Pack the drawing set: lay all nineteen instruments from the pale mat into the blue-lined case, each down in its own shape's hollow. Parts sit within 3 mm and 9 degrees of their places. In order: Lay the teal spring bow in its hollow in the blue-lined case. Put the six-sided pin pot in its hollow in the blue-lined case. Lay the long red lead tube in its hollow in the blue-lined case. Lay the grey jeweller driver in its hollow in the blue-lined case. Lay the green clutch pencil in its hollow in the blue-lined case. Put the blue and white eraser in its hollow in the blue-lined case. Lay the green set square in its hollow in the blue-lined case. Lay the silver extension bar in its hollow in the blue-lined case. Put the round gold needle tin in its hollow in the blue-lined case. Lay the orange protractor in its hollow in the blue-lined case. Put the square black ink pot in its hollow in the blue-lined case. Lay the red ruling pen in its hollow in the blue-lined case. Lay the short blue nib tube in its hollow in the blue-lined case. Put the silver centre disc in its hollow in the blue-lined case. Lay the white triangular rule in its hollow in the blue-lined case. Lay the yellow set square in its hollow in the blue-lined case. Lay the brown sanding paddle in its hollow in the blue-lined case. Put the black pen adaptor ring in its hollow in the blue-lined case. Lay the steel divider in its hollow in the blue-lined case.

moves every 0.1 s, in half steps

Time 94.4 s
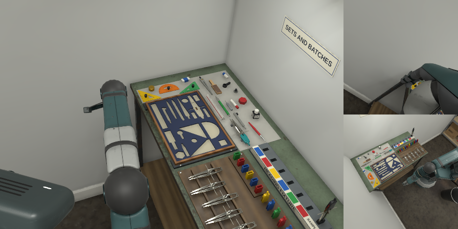C544 R453717469501600500479500598096t515488623i521606624m504606625e480658355

hold
Rm500498500
Ri498500500m500481499
Ri496500500m500456485
Ri495500500m501445462
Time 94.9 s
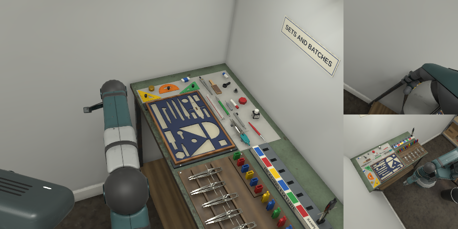C544 R453717469501600500479500598086t515488623i518605624m504572617e480658355

Rm502459456
Ri498500500m502482469
Rm501496487
Rm500499494
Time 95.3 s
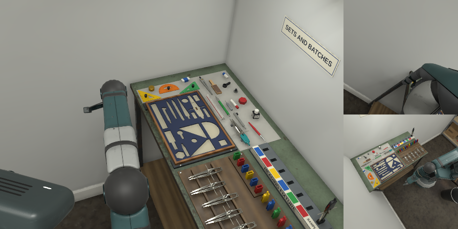C544 R453717469501600500479500598072t515488623i516605624m506544578e480659355

Rm500500495
R500498500
R500492500e500492500
R500484500e500484500
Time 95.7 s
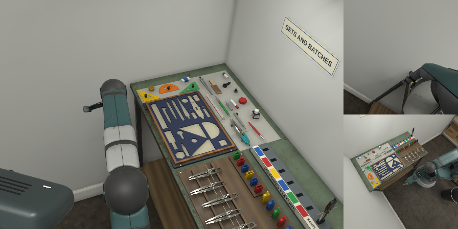C544 R453715469501600500479500598072t515488623i516605624m506544574e480658355

R500478500e500476500
R500472500e500470500
R500464500e500462500
R502456500e500458500
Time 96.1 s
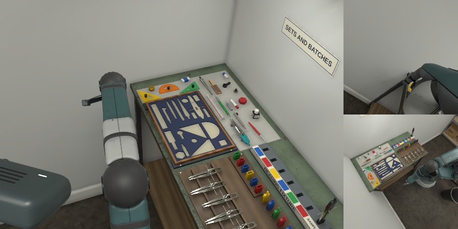C544 R453708469501600500479500598072t515488623i516605624m506544574e480652355

R502450500e500458500
R500448500e500458498
R500452500e500458500
R500458500e500458500
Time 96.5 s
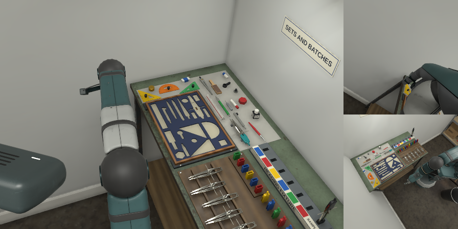C544 R453698469501600500479500598072t515488623i516605624m506544574e480642354

R500460500e500458500
R500458500e500458500
R500458500e500458500
R500458500e500458500
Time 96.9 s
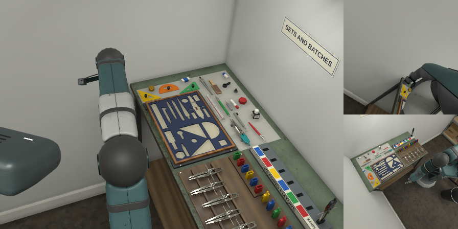C544 R453689469501600500479500598072t515488623i516605624m506544574e480633354

R500456500e500458500
R500458500e500458500
R500458500e500458500
R500458500e500458500
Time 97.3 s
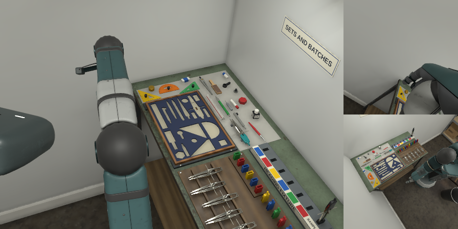C544 R453679469501600500479500598072t515488623i516605624m506544574e480624355

R500460500e500458500
R500458500e500458500
R502458500e500458500
R502456500e500458498
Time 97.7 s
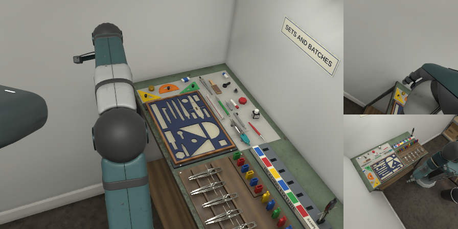C544 R453670469501600500479500598072t515488623i516605624m506544574e480615355

R500458498e500458500
R500460500e500458500
R500460500e500458500
R500458500e500458500
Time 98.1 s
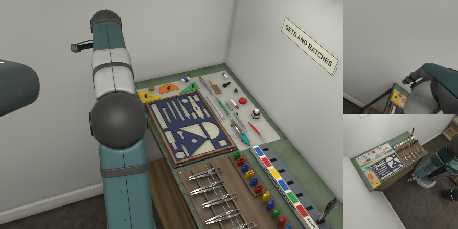C544 R453661469501600500479500598072t515488623i516605624m506544574e480605354

R500456500e500458500
R500456500e500458500
R500458500e500458500
R500460500e500458500
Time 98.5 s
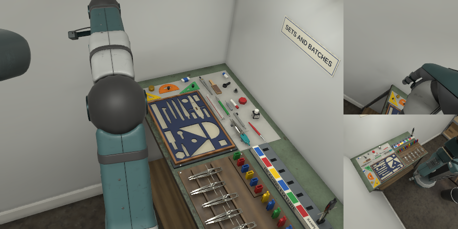C544 R453652469501600500479500598072t515488623i516605624m506544574e480596354

R500460500e500458500
R500458500e500458500
R502456500e500458500
R502458500e500458500
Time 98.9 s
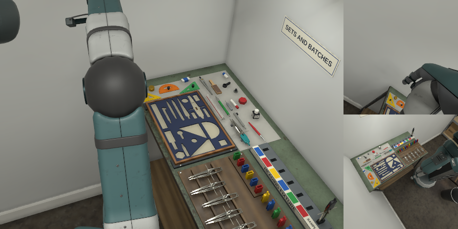C544 R453642469501600500479500598072t515488623i516605624m506544574e480587355

R500460500e500458500
R500460498e500458500
R500464498e500458500
R500470500e500460500
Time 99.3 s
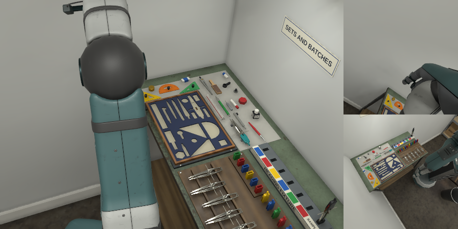C544 R453634469501600500479500598072t515488623i516605624m506544574e480578354

R500478500e500470502
R500486500e500484500
hold
hold
hold
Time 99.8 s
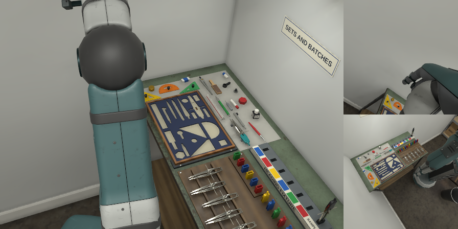C544 R453632469501600500479500598072t515488623i516605624m506544574e480574355

hold
R514512499498502500500t500509501i500491501
R528526499498506500500t500512501i500489501
R540538498496508500500t500513501i500487500
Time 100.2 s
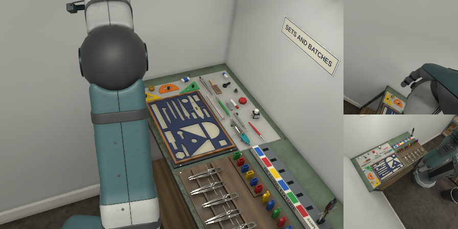C544 R457636469501600499482501598057t515498624i516595625m506544574e481574355

R550546497494508499500t500510497i499487491
R557556492494510499500t500511490i500486484
R565562489494512499500t501513483i501489484
R569566483492512499500i501490491
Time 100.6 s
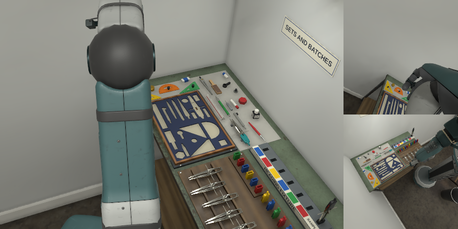C544 R469649467501600494490506599033t517513612i516578609m506544574e483574356

R570568479492512499500t501511491i501491497
R572566476492514499500t500509497i500495500
R571566472492514499500t500503499i501497500
R569566467492514499500t500502499i500499500
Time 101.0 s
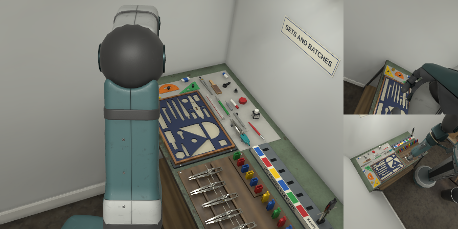C544 R484664461500599487500513599021t517521607i517571608m506544574e487574357

R568564463492512501500t500501500
R566564457492514501500t500502500
R565564453492514501500t500500499i501498499
R563562449492512501500t500502499i501496499m500500498
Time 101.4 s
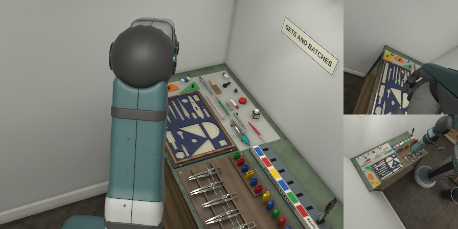C544 R498678451498598482510518598019t517523606i517569607m506544574e491575357

R561562445492512501500t500501500i499500500m500500501
R556560442492514501500i499501501m500500501
R554560438492514501500
R551558434492514501500i500501500
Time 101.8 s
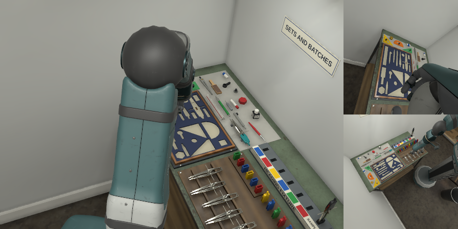C544 R509691438495597476520524595018t517524606i517570608m506544574e496575357

R549556430490514501500
R544554425490514503500
R540552423492514503500
R536548422492514503500
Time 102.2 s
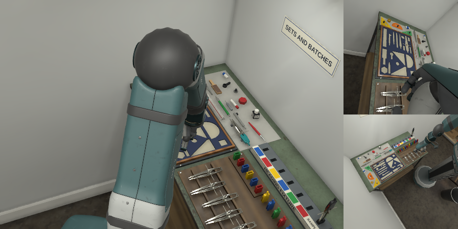C544 R518703422490595471530530591018t517524606i517570608m506544574e500576357

R530544422492514503500
R525538429492512503500
R519532436492510503500
R514526444494508503500
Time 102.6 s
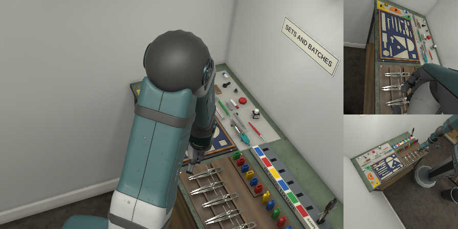C544 R522711407486593467537536586018t517524606i517570608m506544574e504576356

R511522453496508502500
R507512471
hold
hold
hold
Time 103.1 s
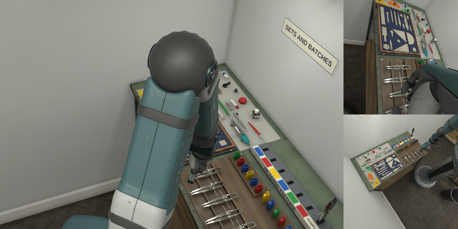C544 R523713402484593466539537584018t517524606i517570608m506544574e506576356

R502500500
R502500500500500500500
R502500500
R502500500
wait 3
B500500505
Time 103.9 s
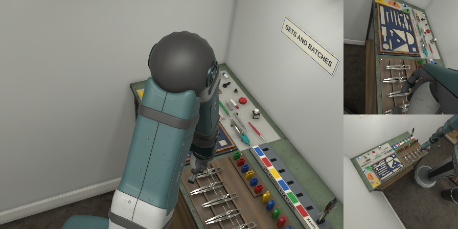C544 R523713402484593466539537584018t517524606i517570608m506544574e506576356

B499500514
B498500525
B497500535
R498500500 B497500543
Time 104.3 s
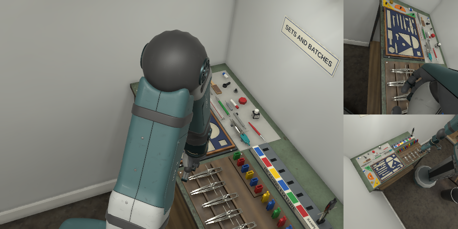C544 R516713404487593465533537587018t517524606i517570608m506544574e502576356

B496500551
B495500559
B495500566
B495500571
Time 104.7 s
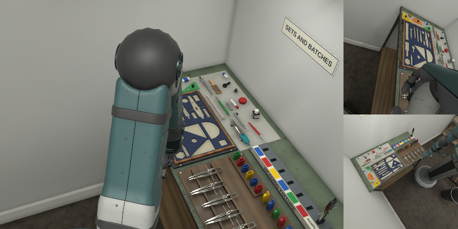C544 R497713407493593463518537591018t517524606i517570608m506544574e492576357

B494500575
R500500500 B494500578
R498498498500498500500 B494500580
B494499581
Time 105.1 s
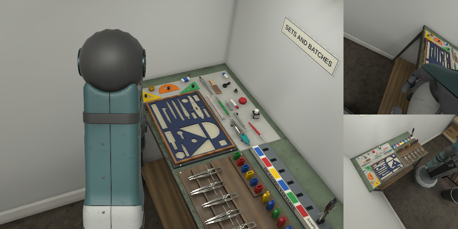C544 R472713405502593463496537593018t517524606i517570608m506544574e478576355

B494499581
B494499578
B494500574
B495500569
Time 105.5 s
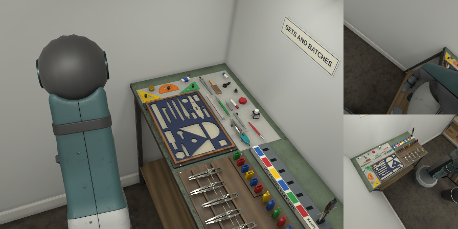C544 R448713397511593464474537589018t517524606i517570608m506544574e465576350

B495500564
B495500557
R502500500 B496500550
B497500541
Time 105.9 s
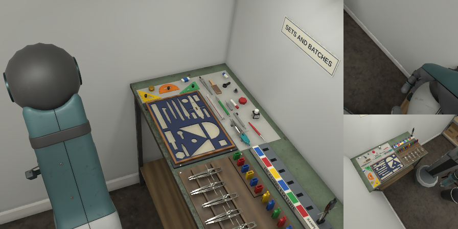C544 R431713388517593467458537583018t517524606i517570608m506544574e456576345

B498500532
R500500502 B498500522
R500500502500502500500 B499500512
B501500504
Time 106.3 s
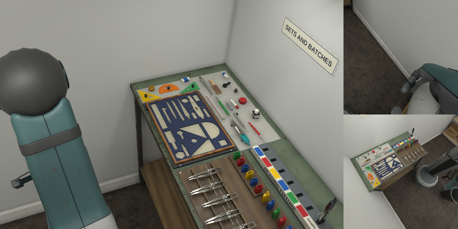C544 R425713383519593468453537580018t517524606i517570608m506544574e453576342

B507500500
B515500500
B524500500
B532500500
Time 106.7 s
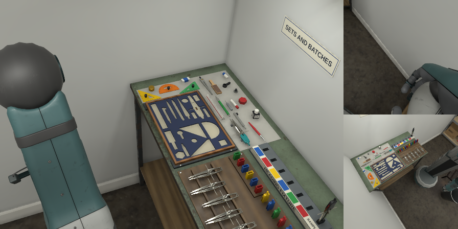C544 R421713388519593468453537580018t517524606i517570608m506544574e450576347

B540500501
B546500502
B552500502
B558500502
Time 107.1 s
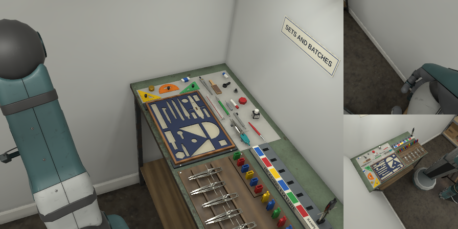C544 R410713404519593468452537580018t517524606i517570608m506544574e439576363

B563500503
R500502502 B566500503
B568500503
B570500503
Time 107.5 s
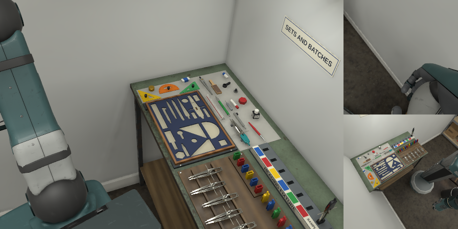C544 R394713427519593468452537579018t517524606i517570608m506544574e423576387

B571500504
B570500504
B568500504
B565500503
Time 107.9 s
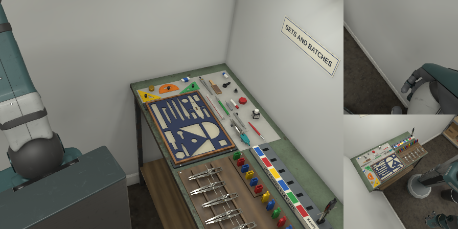C544 R376713452520593468451537579018t517524606i517570608m506544574e405576412

B561500503
B556500503
B551500503
B545500502
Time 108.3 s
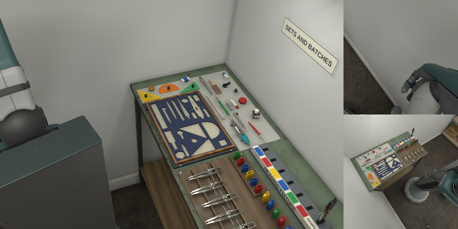C544 R361713472520593468451537578018t517524606i517570608m506544574e390576432

B538500502
B531500501
B523500501
B514500501
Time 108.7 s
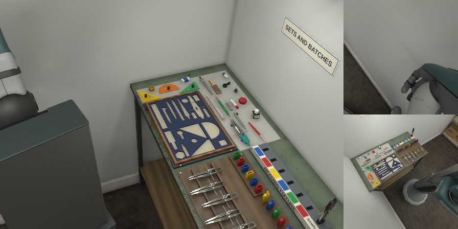C544 R352713484520593468450537578018t517524606i517570608m506544574e382576443

hold
hold
hold
hold
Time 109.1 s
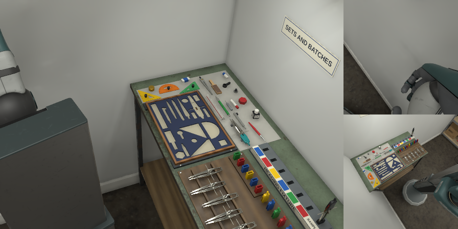C544 R352713484520593469450537578018t517524606i517570608m506544574e381576444

hold
hold
hold
hold
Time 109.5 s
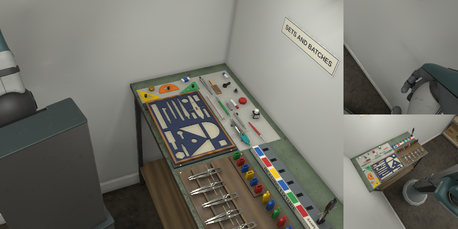C544 R352713484520593469450537578018t517524606i517570608m506544574e381576444

B501500497
B502500492
B503500485
B505500479
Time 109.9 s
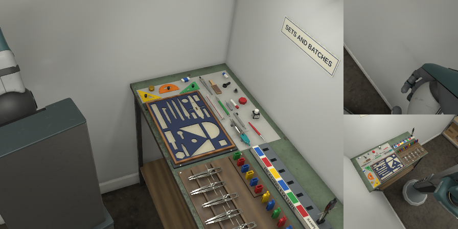C544 R353713486519593468452537579018t517524606i517570608m506544574e382576446

B507500473
R500500502 B508500467
B509500461
B510500456
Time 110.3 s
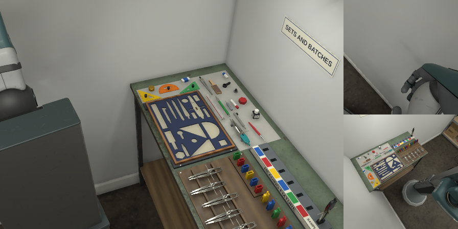C544 R360713494516593466460537584018t517524606i517570608m506544574e385576451

B512499451
B513499447
B514499443
R502500500 B515499438
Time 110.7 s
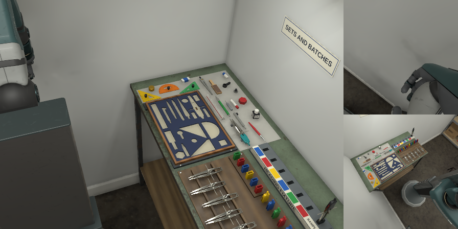C544 R374713506511593464474537589018t517524606i517570608m506544574e392576460

B516499433
B516499430
B517499427
R502500500 B518499423
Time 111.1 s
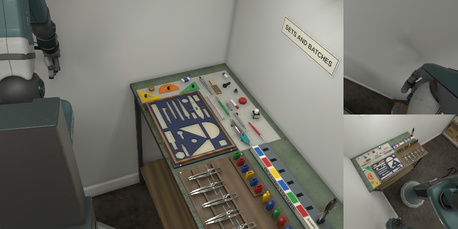C544 R395713518503593463493537593018t517524606i517570608m506544574e402576469

B519498421
B520498419
B520498419
B520498418
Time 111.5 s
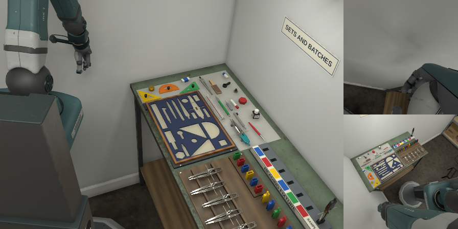C544 R421713527494593463516537591018t517524606i517570608m506544574e416576477

B520498416
B520498415
B520498416
B520498417
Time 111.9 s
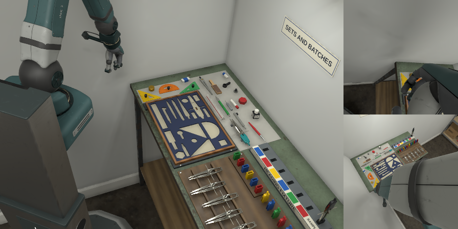C544 R450713528485593466539537584018t517524606i517570608m506544574e433576481

B520498418
B519498418
B519498420
B519498423
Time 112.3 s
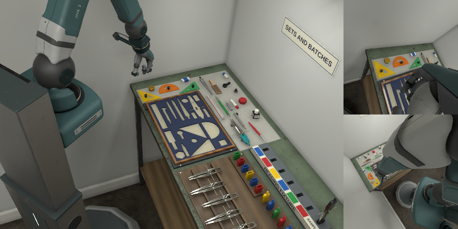C544 R478713522477593471559537572018t517524606i517570608m506544574e449576481

B518498426
B517498428
B516498431
B515498435
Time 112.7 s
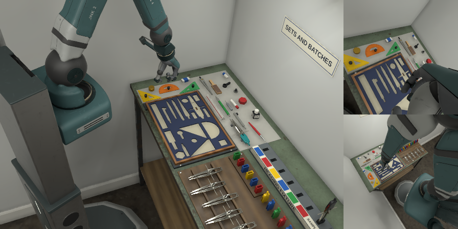C544 R501713511471593477573537557018t517524606i517570608m506544574e464576478

R500500500 B514498440
B513498445
B512498449
B511499453
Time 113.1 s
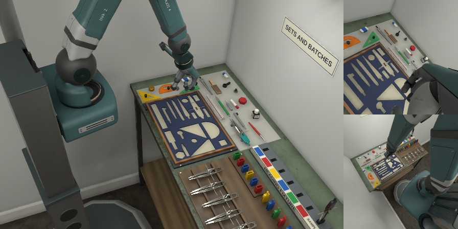C544 R516713500467593482582537544018t517524606i517570608m506544574e474576473

B510499458
B508499464
B507499469
R498500500 B506499474
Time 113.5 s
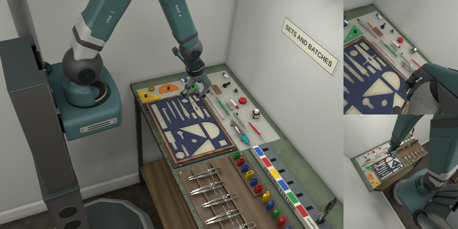C544 R525713491465593486586537534018t517524606i517570608m506544574e480576469

B504499480
B502499487
R498498500 B501499492
hold
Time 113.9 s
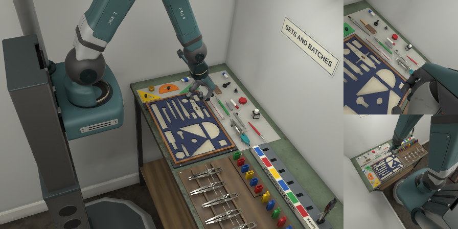C544 R528713487465593488588537531018t517524606i517570608m506544574e482576468

hold
hold
R514490501502500496500t500499500i500501500 B500500500
R532482501501500494500
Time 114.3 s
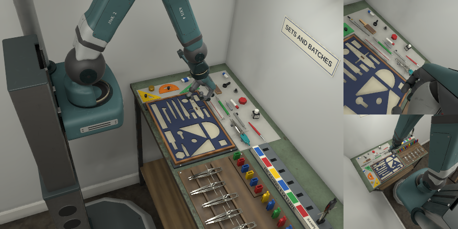C544 R529712487466593488588536531018t517524606i517570608m506544574e482576467

R548482501501500490500
R563488503503498486500
R579494504502498484500
R589500503502498482500
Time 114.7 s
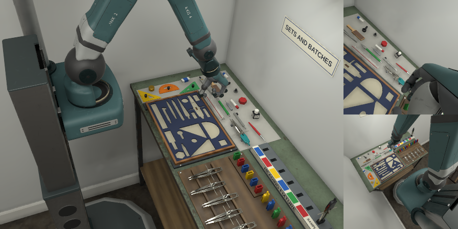C544 R543709488475596489591528532019t517523606i517571608m506544574e485577467

R597506504502498478500
R599514504502498478500
R591534502502498480500
R581556502502496480500
